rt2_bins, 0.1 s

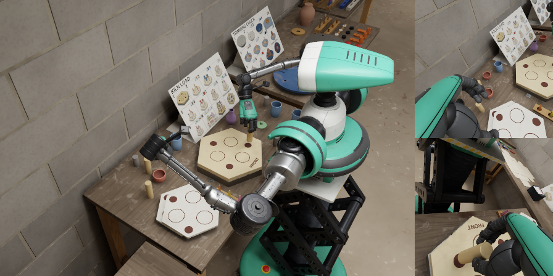R 353 -82 167, 0 -1 -100, -72 70 0, 21, tips 16 27 124, 24 62 125, 6 63 125, -10 42 56, -22 42 51. L 376 428 388, -18 -29 -94, -87 50 1, 56, tips 15 -12 124, 24 -83 125, 6 -82 125, -10 -40 66, -22 -39 59. Base. Camera -245 1082 1322, 43 -59 -68, -82 -58 -1

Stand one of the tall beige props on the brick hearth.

0 128 128 127 128 128 128 240 128 128 128 128 128 128 128 128 128 128 128 128 128 128 128 128 128 128 128 128 128 107 128 128 128 128 128 128 128 128 128 128 128 128 128 128 128 128 128 128
